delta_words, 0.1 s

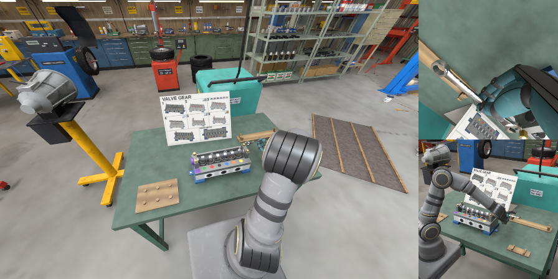R 274 524 530, -31 11 94, -5 99 -14, 0, tips 12 33 105, 19 44 105, 5 46 105. Base. Camera 652, 0 70 72, 100 0 0

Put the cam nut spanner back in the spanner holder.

R right 2 up 7 near 1 ccw 1t503514495i498492497m500495498 B500500500
